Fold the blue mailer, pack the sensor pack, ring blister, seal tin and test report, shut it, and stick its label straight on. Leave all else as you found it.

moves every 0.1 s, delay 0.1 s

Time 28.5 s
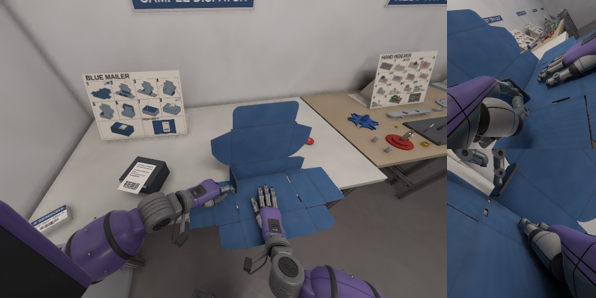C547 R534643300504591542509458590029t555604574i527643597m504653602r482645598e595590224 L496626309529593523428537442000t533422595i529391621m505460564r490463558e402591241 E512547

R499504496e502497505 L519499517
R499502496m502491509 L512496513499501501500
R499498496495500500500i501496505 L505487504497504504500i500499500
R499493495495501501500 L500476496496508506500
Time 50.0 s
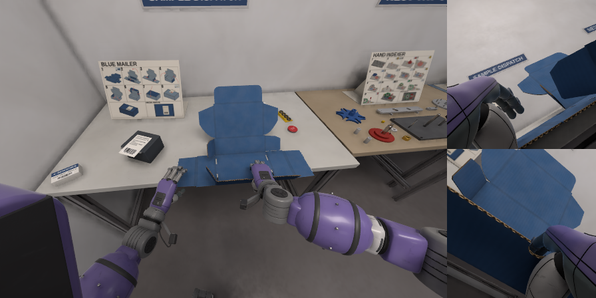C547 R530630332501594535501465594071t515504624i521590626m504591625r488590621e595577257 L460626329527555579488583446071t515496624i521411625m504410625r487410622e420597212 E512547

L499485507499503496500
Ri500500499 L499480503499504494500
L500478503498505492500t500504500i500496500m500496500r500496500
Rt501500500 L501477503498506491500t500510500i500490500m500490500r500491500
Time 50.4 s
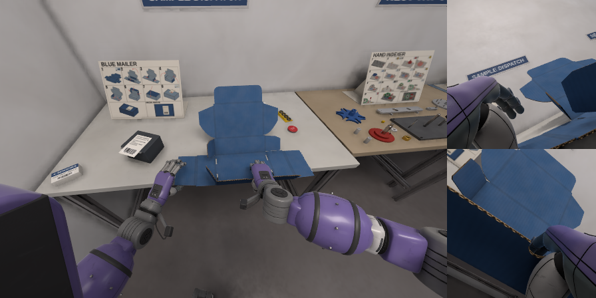C547 R530630332501594535501465594071t514504624i521589625m504590625r488590621e595577257 L460620331534555577491583445071t515497624i521411625m504410625r487410622e416596215 E512547

L503476504499507489500t500517498i500489500m500486500r500489500
Rm501478499 L504477505499508488500t500516496i500491499m500488499r500488500
Rt500500501 L505480505499508489500t500511496i500493499m500493500
Ri500500501 L503489504500505494500m500497500
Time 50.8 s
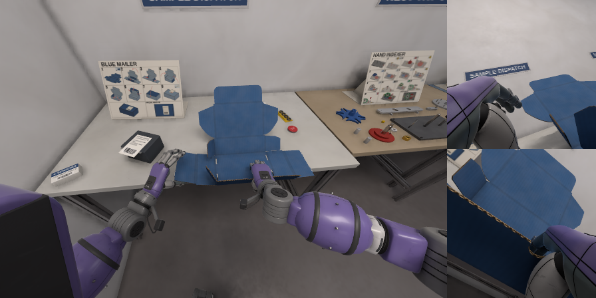C547 R530630332501594535501465594071t515504624i521589625m504590625r488590621e595577257 L462610332550550571498583444096t515516621i521398625m504395625r487396622e407592219 E512547

Lt502501499
Rm502478499 Lt503497501
Lt503494502
L500500501t500492503
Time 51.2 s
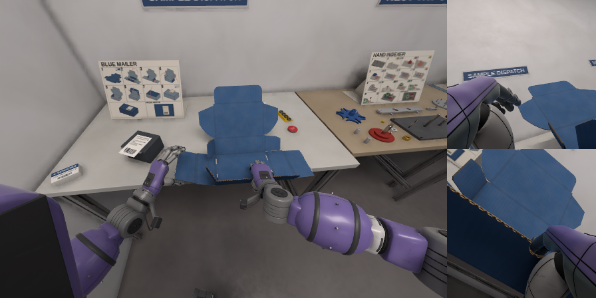C547 R530630332500594535500465594071t515504625i521590626m504590625r488590621e595577257 L463608333554548570499583444096t516519620i521394624m504394625r487394622e404590222 E512547

Rm502477499 Lt500491503
Rt500500499 Lt500492503
Lt503493502
Lt502494501
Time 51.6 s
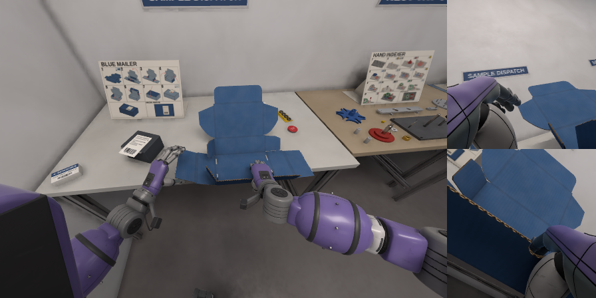C547 R530630332500594535500465594071t515504625i521590626m504590625r488590621e595577257 L463608332554548570499583444096t516512623i521394624m504394625r487394622e404590222 E512547

Lt501496500
Lt499499500
hold
hold
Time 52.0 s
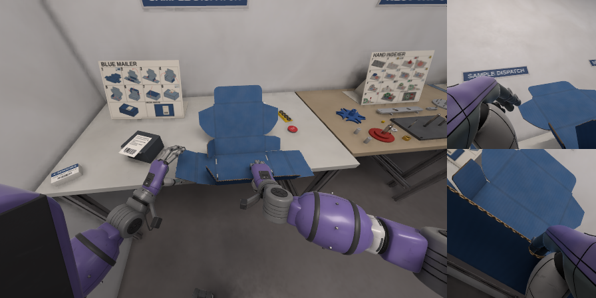C547 R530630332500594535500465594071t515504624i521590626m504590625r488590621e595577257 L463608332554548570499583444096t517509623i521394624m504394625r487394622e404590222 E512547

Rm502477499 Lt500499500
hold
hold
hold
Rt500501501
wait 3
Rt499500500
hold
Rm502476499
hold
Rt500499499
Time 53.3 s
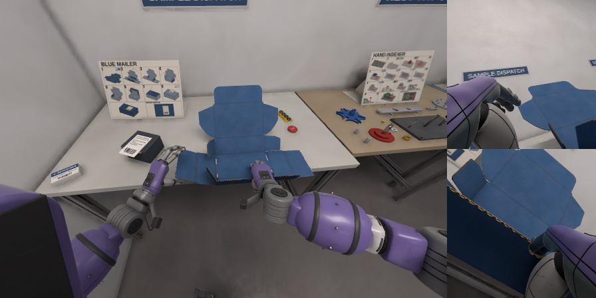C547 R530630332500593536500464593070t514505625i521589626m504590625r488590621e595577257 L463608332554548570499583444096t516509623i521394624m504394625r487394622e404590222 E512547

hold
hold
Rm502477498
Rt501500500
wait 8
Lt500499500
Rt500501501
hold
hold
Rm501478498 L505492504499503496500
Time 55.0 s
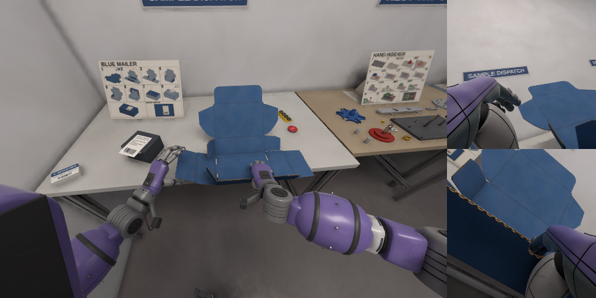C547 R530630332501593535500465593070t515504625i521589626m504589625r488590621e595577257 L463608332554548570499583444096t516509622i521394624m504394625r487394622e404590222 E512547

L511484508499506493500
L514478510498508491500
L515478510498507490500
L515479510497505489500
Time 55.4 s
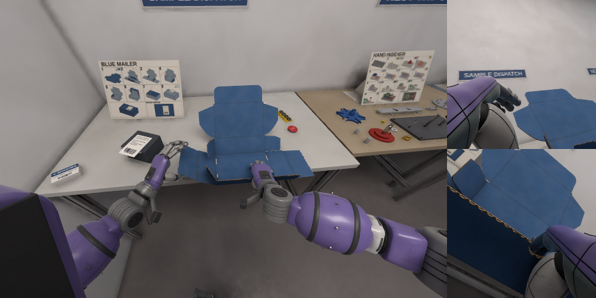C547 R530630332500594535500465594070t515505625i521589626m504589625r488590621e595577257 L467602334562544565502582443096t515509622i521394624m504394625r487394622e401589227 E512547

Rt500499499 L516482511495502488500
L516488511493498488500
L515492511491494488500
Rm502478498 L513496511488494488500
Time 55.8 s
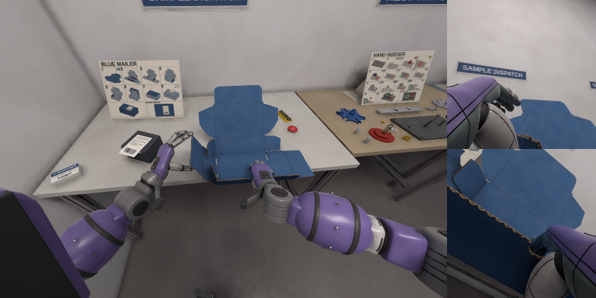C547 R530630332500594535500465594070t515504624i521589626m504589625r488590621e595577257 L473594338571537560513577437096t515509622i521394624m504394625r487394622e405593231 E512547

L510499511486495488500
L506504511485498489500
L503508511484500489500t502499500
L501510511484502490500e523508507
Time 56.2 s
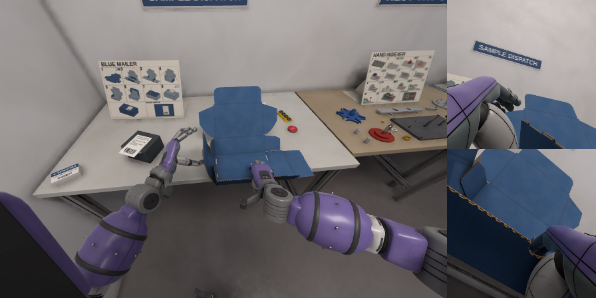C547 R530630332500594535500465594071t515504624i521590626m504589625r488590621e595577257 L477593342573537557528560425096t515509622i521394624m504394625r487394622e424603228 E512547

L500510511484502490500e518506509
L500510511483503490500e512505512
L500511511483503491500
L499511511483503490500
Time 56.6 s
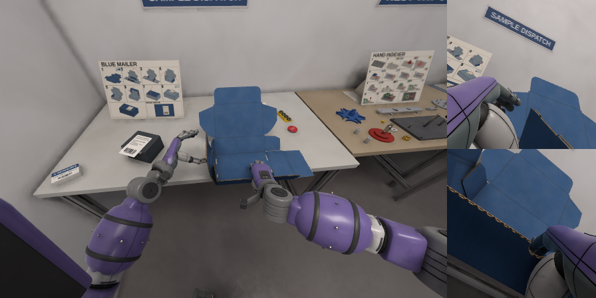C547 R530630332500594535500465594071t515504624i521590626m504589625r488590621e595577257 L478597346581538545532536413096t516508622i521394624m504394625r487394622e430605232 E512547

Rt499501501 L500511511483503490500
L500511511483503490500
L500511511483504490500
L500511511483504490500
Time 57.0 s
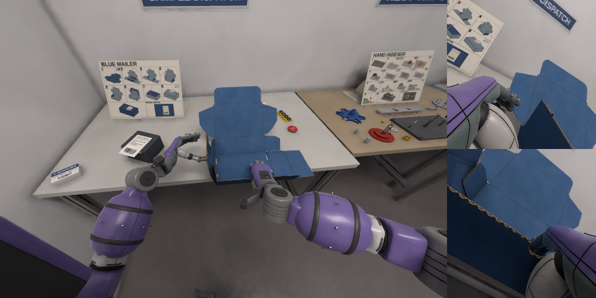C547 R530630332500594535500465594070t514504625i521590626m504590625r488590621e595577257 L478601349588535532531509405096t516508622i521394624m504394625r487394622e431606239 E512547

L500512511483503491500
Rt501500500 L500511513484504492500
L500511516484506492500
L501510519485508494500
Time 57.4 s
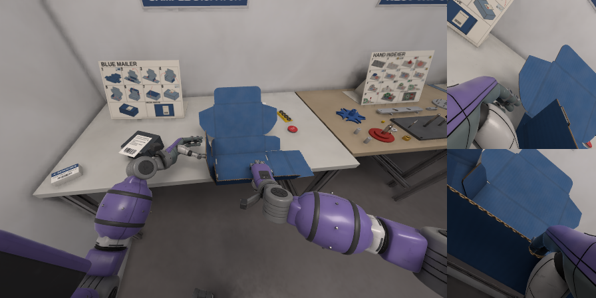C547 R530630332500594535500465594070t514505625i521590626m504590625r488590621e595577257 L479606353594529519524482405096t516508622i521394624m504394625r487394622e430605248 E512547

Rt500500499m502478499 L502510523485510495500
R499516495491499501500 L503508527486512497500
R499515495490499501500 L503508529487514498500
R499515496488499500500 L504507527489515498500
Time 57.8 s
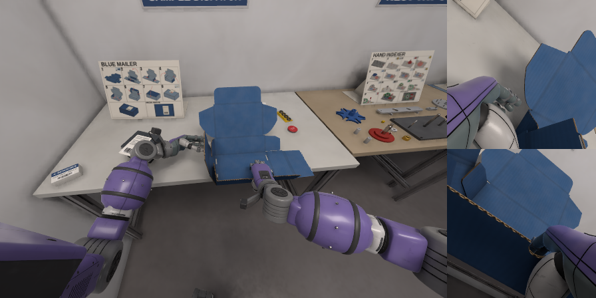C547 R530630332500594535500465594070t515505624i521590626m504590625r488590621e595576257 L480609361597523499508461408096t516508622i521394624m504394625r487394622e427600265 E512547

R498514496487499500500 L506506524490516499500
R498513496485499501500 L511504517494517500500
R499512496483499501500 L514502510497517501500
R499511496482499501500e498488514 L514501500499514501500
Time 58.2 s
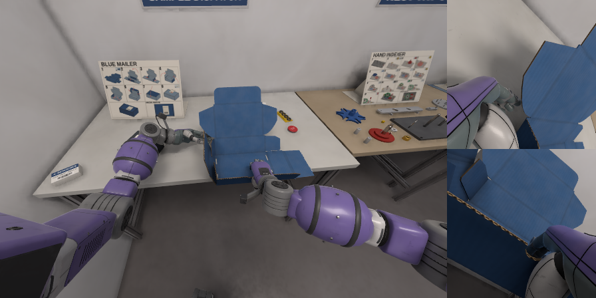C547 R530629332501596527500473596070t515504624i521589626m504589625r488590621e595574260 L482611369595519474486449415096t516508622i521394624m504394625r487394622e431590286 E512547

R499511496482499501500m502480499e497487515 L511500492501509502500
R499510496480499501500m502481500 L508499482502503502500
R499509496478499500500 L507498474503499503500
R499509496478499500500t501500501m501483501 L507498471502497503500
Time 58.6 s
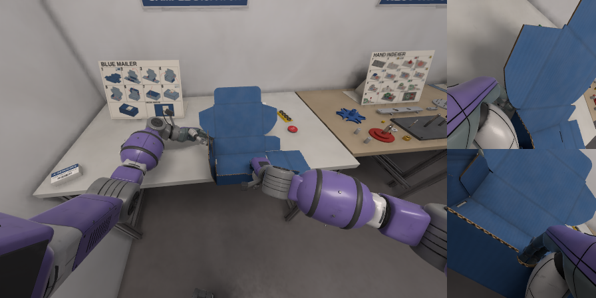C547 R530627333500599511500489599069t515504624i521589626m505586624r488590621e595569265 L487611365589521460475449417096t516508622i521394624m504394625r487394622e433587289 E512547

R499509495478499501500m501485500 L510497472502497503500
R500509495481499501500i500499500m500491501 L513497479501494503500t500500501
R501510496485499500500m500503501 L516498487501492503500
Ri502495501m499512501 L518500494503488502500
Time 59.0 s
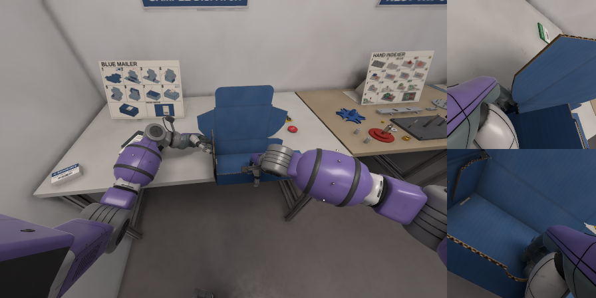C547 R530625333499600490500510600064t516504625i520593625m506571625r488590621e593564271 L490609355590527466483451414096t516508622i521394624m504393625r487391621e429595277 E512547

Rt500501500i502494501m499513500 L517503499505485501500r500504501
Ri502493501m499513499 L515508499506484502500r500505501
Rt499501500i502492501m499511499 L512511499507486504500t501499500
Ri502491501m498510499 L507515498509491505500r500504501
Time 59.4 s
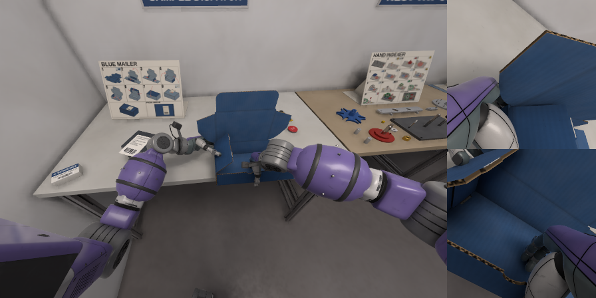C547 R530625333499599487500513599069t516504625i520594625m505583625r488590621e592563272 L496610354594531486501457410096t516510623i521394624m504393625r488392621e431600268 E512547

R500513495i503490501 L503517496510495506500
Rt499501499i503489501m499506500 L501513497506497505500t498498500
L501508499t496499500r499502501
Ri502488501m500503501 Lt495499500
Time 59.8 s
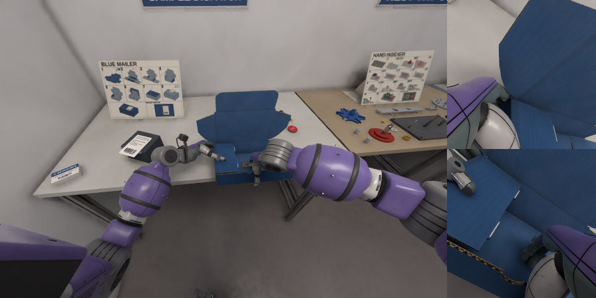C547 R530625333499599487500513599073t515504625i521593625m503591624r488590621e592563272 L497614353592538499512469406096t520509623i521394624m504393625r488394621e432603260 E512547

L501505500500500500500t494499500
Ri502487501 Lr499501501
Rm500503502 Lt494499500
Rt500500501i502486502m500502502
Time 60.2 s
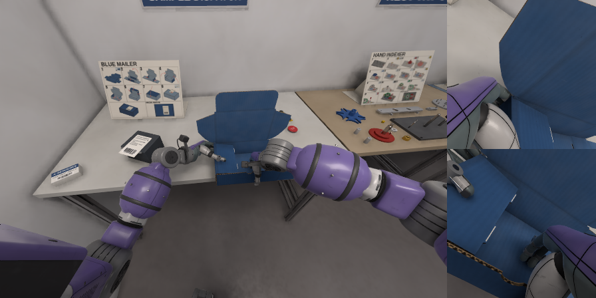C547 R530625333499599487500513599072t515505624i521592625m504590624r488590621e592563272 L497615353592538499512469406096t519508623i521394624m504393625r488393622e432603260 E512547

Lt494499500i500501500
Rt500500501
Ri500490500m501502501
Lt495500499
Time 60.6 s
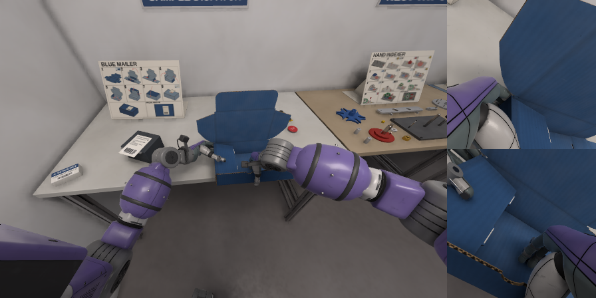C547 R530625333499599487500513599070t514504625i522588626m503590625r488590621e592563272 L497615353592538499512469406096t517508623i521395624m504393625r487393622e433604260 E512547

Rt501501500 Lt495500499r499502500
Lt495500500
Ri499491500 Lt495500500
Ri499492500
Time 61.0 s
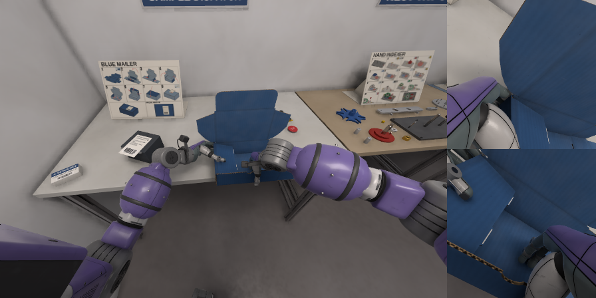C547 R530625333499599487500513599070t515504625i522587626m503590625r488590621e592563272 L497615353592538499512469406096t516508622i521395624m504393625r487393622e433604260 E512547

Lr500502500
Ri499493500m502502502
Ri499494500
Rm502501502
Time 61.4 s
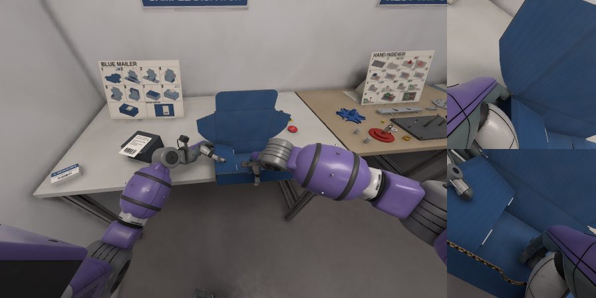C547 R530625333499599487500513599069t515504625i522587626m503590625r488590621e592563272 L497615353592538499512469406096t516508623i521394624m504393625r487393621e433604260 E512547

Ri499497500
Rt500500499i499500500 Lr500503501
Ri499502500
Ri500503500
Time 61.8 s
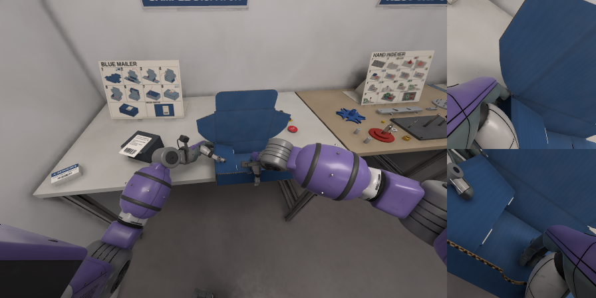C547 R530625333500599486500514599067t515504624i521582626m504591625r488590621e592563272 L497615353592538499512469406096t515508623i521394624m504393625r488393621e433604260 E512547

Ri500505500m502499503
Ri500506500 Li500502501r499503501
Rt500500501i500507500 Li500503501
Ri500507500 Li499505501
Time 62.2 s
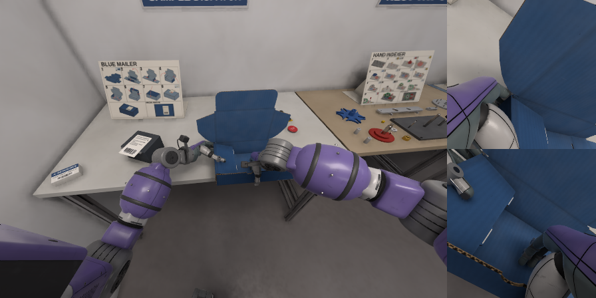C547 R530625333500599486500514599068t515504624i521584626m504591625r488590621e592563272 L497615353592538499512469406096t515507623i521394624m504393625r488393621e433604260 E512547

Rm502498503 Li499505501r500503501
Ri500506499 Lt496500500i499504501
Rt500501500i500506499 Li500504501
Li500505502
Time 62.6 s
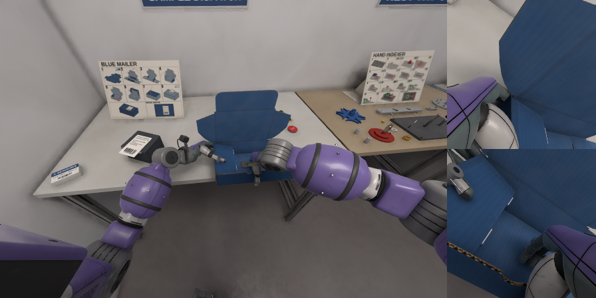C547 R530625333500599487500513599072t515503624i521590625m504591625r488590621e592563272 L497615353592538499512469406096t515508623i520399625m504393625r488393622e433604260 E512547

Rt500502500i500499500m502498502 Li500506502
Ri500497500m502498502 Li500505501r499502501
hold
Lr500500501
Li500502501
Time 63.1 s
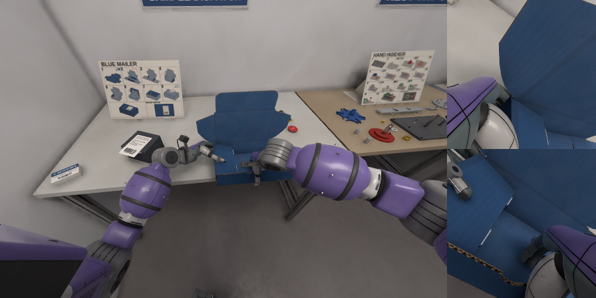C547 R530625333500599487500513599070t515504624i521590625m504590625r488590621e592563272 L497615353592538499512469406095t515509623i521404626m504393625r487395622e433604260 E512547

hold
Lt497499500r500500499
Lr500499499
Li500503500
Li500502500
Ri500500501m501498502
hold
R499513494 L500503501i500502501
R499504494496499500500i501499500m501498502
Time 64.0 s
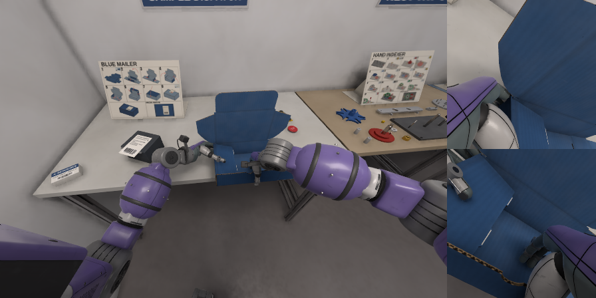C547 R530625333500599486500514599070t515505624i521590626m504590625r488590621e592563272 L497615353592538499512469406096t515509623i521403626m504393625r487394622e433604260 E512547

R498492495498499500500 Li500502500
R496478497502499501500t500500501
R494465500507499502500t500499500i500501500m500499500e507486501
R486467496510498502500m499501499 Li500501501
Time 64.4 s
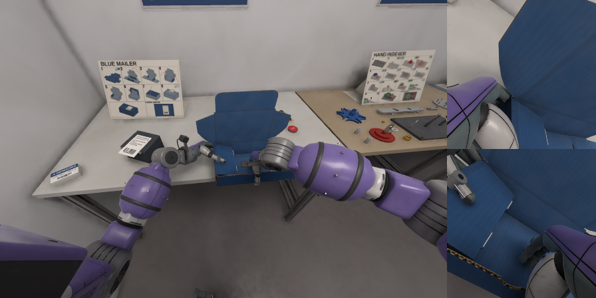C547 R529620332500599488499512599068t515505625i521588626m505588627r488590621e593562271 L497615352592538499512469406095t515509623i521404626m504393625r487394622e432604259 E512547

R477474493511498503500m499501498 Li500502501
R470482491511499505500 Li500501500
R469489491510499505500
R471500492506499504500 Li500499500
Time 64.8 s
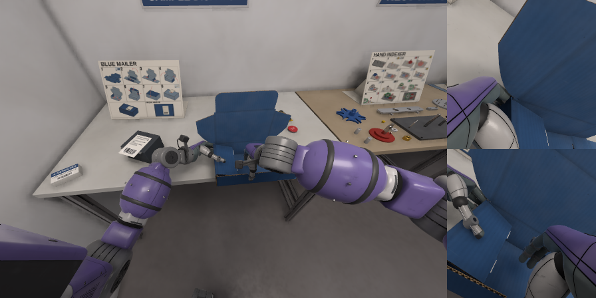C547 R521608330496600504497496600070t515504624i521589626m504589625r488590621e593561272 L497615353592538499512469406095t515509623i521404627m504393625r487394622e432603259 E512547

R475509494503499504500 Li499500500
R483515497499500505500e491509501 L500502501i499500500
R491519499495500505500 L499501502
R497516500495500503500 L497498507500501500500
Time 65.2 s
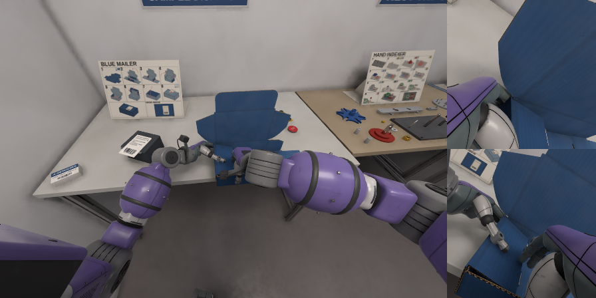C547 R510610328489599509496490599070t515504624i521589626m504589625r488590621e588566273 L497615353592538499512469406096t515509623i520403626m504393625r487394622e433603260 E512547

R499512500496499502500 L493494512500502500500
R500507500 L488491514502503500500t499500500i501495499
Ri499499500 L484491512503503500500t502503500i501492498
L481494505505504499500t502504500i501493498
